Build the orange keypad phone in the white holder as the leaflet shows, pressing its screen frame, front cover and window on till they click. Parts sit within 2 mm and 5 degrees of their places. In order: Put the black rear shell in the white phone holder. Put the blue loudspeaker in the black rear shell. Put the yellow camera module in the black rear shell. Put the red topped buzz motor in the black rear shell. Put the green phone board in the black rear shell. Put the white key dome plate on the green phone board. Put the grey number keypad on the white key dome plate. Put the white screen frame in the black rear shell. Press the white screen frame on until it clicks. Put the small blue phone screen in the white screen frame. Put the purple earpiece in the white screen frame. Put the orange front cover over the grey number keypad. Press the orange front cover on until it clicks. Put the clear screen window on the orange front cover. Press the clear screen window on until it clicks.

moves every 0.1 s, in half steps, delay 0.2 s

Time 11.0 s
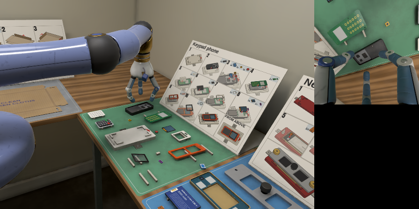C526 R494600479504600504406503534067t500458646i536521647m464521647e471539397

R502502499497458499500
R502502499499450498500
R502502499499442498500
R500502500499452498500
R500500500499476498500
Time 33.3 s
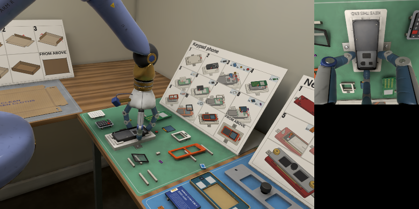C526 R495610432497600498497502600058t500461647i534519646m471517646e447491401

Ri499499500
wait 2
R500498500
R500494500m500500501
R500488500m498501501
R500484500i500501501
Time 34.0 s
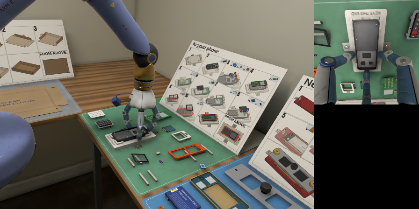C526 R495610432497600498497502600060t500461647i534519646m468519646e447491401

R500480500i500501500
R500476500
R500476500
R500478500
R500484500
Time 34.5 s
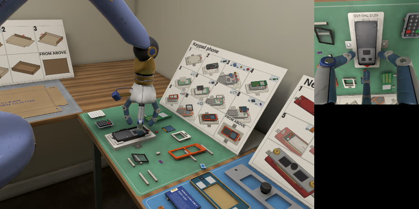C526 R495604432498600498497502600062t500461647i534519646m467519646e445488399

hold
hold
hold
Rt500498501i502501501m497501501
Rt500488503i511506503m489506503
Rt500473503i524514503m476514503
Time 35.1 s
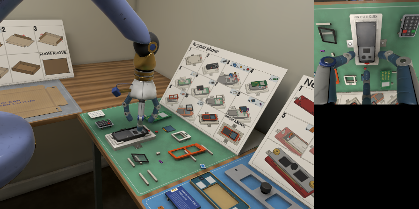C526 R495602432497600498497502600062t500460647i534520646m466519647e444487399

Rt500466500i529517500m470517500
Rt500472497i527516497m473516497
Rt500483497
Rt500490498m492505498
hold
